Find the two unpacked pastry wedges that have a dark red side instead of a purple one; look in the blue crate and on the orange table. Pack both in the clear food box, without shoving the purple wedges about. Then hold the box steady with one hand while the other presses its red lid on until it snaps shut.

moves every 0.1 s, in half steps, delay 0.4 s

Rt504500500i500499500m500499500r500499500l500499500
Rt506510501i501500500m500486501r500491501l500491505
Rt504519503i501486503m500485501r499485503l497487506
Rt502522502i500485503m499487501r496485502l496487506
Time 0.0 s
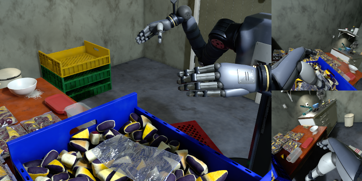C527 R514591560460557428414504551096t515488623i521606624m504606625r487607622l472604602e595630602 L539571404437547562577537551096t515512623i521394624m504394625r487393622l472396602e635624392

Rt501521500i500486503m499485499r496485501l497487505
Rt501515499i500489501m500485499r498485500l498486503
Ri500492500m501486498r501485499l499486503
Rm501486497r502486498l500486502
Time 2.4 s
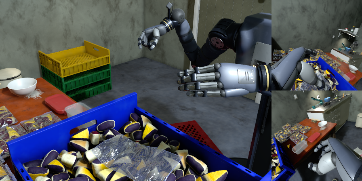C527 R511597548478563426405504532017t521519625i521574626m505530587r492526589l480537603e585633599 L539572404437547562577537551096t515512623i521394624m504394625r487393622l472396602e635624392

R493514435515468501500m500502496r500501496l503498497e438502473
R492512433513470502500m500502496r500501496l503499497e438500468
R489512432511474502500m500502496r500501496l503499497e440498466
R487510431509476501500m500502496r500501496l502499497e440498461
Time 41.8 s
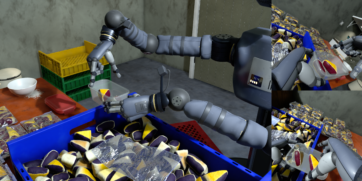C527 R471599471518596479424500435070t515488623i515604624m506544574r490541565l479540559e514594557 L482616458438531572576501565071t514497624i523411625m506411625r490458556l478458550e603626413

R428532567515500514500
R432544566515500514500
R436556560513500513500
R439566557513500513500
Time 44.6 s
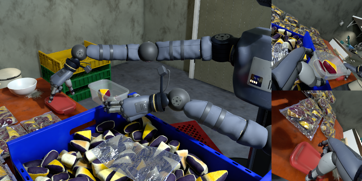C527 R413646525487598516425500434070t515488623i515604624m506544574r490541566l478540559e513603552 L482616458438531572576501565071t515497625i524411625m506411625r490457556l478458550e603626413

Ri507501500m499544547
Rm501558538
Ri503500500m501549517
Rm501524502
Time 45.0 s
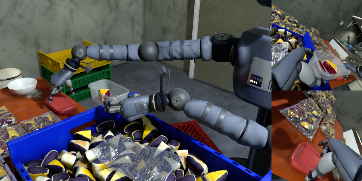C527 R413646525487598516425500434071t515488623i517606624m506543581r490541566l478540559e513603552 L482616458438531572576501565071t515497624i524411625m506411625r490457556l478458550e603626413

Rm501509499
hold
R500506500
R500518500m500501500
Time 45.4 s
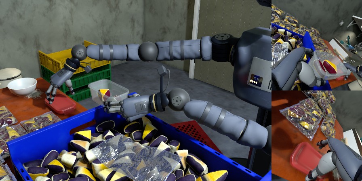C527 R413646525487598516425500434096t515488623i523603625m506601626r490541566l478540559e513603552 L482616458438531572576501565071t515497625i524411625m506411625r490457556l478458550e603626413

R499528498
R499534498
R499532498
R499526498
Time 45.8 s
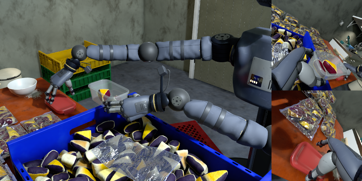C527 R413647525487598516425500434096t515488623i523603625m507606625r490541566l478540559e513603552 L482616458438531572576501565071t515497625i524411625m506411625r490457556l478458550e603626413

R501518497
Ri501503499
R500504500
Ri501503499
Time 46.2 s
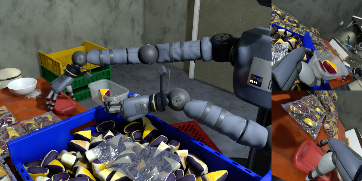C527 R413654525487598516425500434096t515488623i523603625m507606625r490541566l478540559e513605550 L482616458438531572576500565071t515497624i524411625m506411625r490457556l478458550e603626413

R500500500
R500500500i500499500m500495500
R500502500
hold
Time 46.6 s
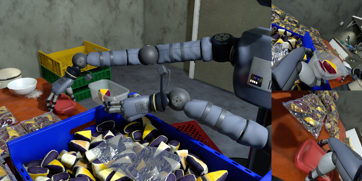C527 R413656525487598516425500434096t515487623i524606624m507606625r490541566l478540559e513606549 L482616458438531572576501565071t515497624i524411625m506411625r490457556l478458550e603626413

R500502500m500495500
hold
Rt500503501i500495502m500499500
Rt500508502i500493502m500499500r500500498l501500499
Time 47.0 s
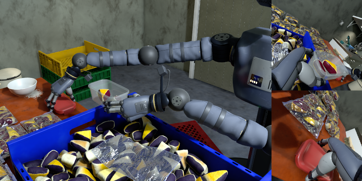C527 R413656525487598516425500434096t515487623i524605624m507602625r490541566l478540559e513606549 L482616458438531572576501565071t515497624i524411625m506411625r490457556l478458550e603626413

Rt500511503i500492502m500497500r500500497l501500497
R501490502
R500472500m500496500r500500497
R505444496i499496501r500500497l501500498e501474523
R514418487499498503500l501500498 L502498499
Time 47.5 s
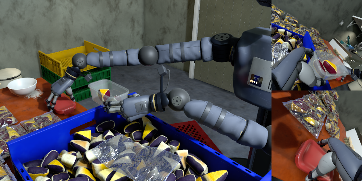C527 R413656525487598516425500434096t515488623i524603625m506601625r490541565l479540559e513606549 L482616458438531572576501565071t515497624i524411625m506411625r490457556l478458550e603626413

R527406480r500500497l500500498
R538406468496500501500l500500498
R545410459496502501500
R550410455496502501500r500501497l500501498
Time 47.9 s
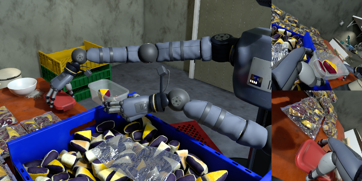C527 R413648524486598516425500434096t515489623i524602625m506600625r490541562l479540556e513604551 L482616458438531572576500565071t515497624i524411625m506411625r490457556l478458550e603626413

R552412455496500501500
R552412455494500502500
R552414455494500502500i500496501m500496501r500501498l500501498
R551414453496500501500
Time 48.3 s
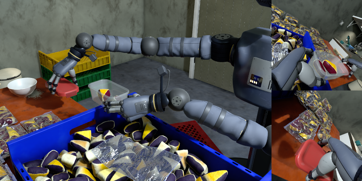C527 R421628517485598514425497434096t515489623i523602625m506600625r490540559l479540554e515599560 L482616458438531572576501565071t515497624i524411625m506411625r490457556l478458550e603626413

R555418450496500501500
R559424444496500501500e499474490
R565436442496500501500
R572448437494500502500
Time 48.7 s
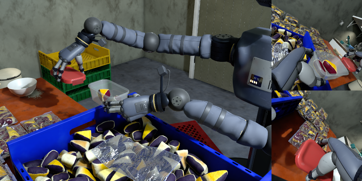C527 R432610507483598510425494435096t515489623i523602625m507601625r490542557l478541551e516595564 L482616458438531572576501565071t515497624i524411625m506411625r490457556l478458550e603626413

R578466431494502502500
R580482426496502501500
R580494426496500501500
R582502425496500501500
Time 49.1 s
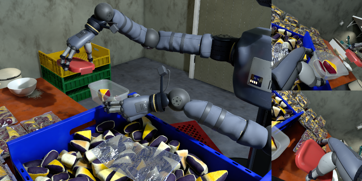C527 R445595495481598508425491435096t515489623i523602625m507601626r490542556l478542551e515590561 L482616458438531572576501565071t515497624i524411625m506411625r490457556l478458550e603626413

R581504428496500501500e494494470
R579506429496500501500
R565510442496500501500
R542522462
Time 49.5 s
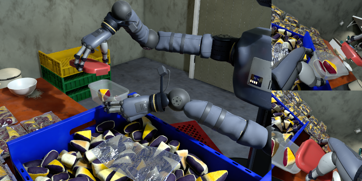C527 R462591479480598504424487436096t515489623i523602625m507601626r490542556l478542551e514590558 L482616458438531572576500565071t515497624i524411625m506411625r490457556l478458550e603626413

R521524482
hold
hold
hold
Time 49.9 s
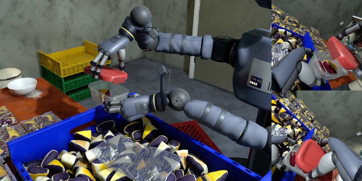C527 R477593466478598502424484437096t515489623i523602625m507601626r490542556l478542551e513589551 L482616458438531572576500565071t515497624i524411625m506411625r490457556l478458550e603627413

R500510500
R500520500
R500524500
R501522502
R503518501
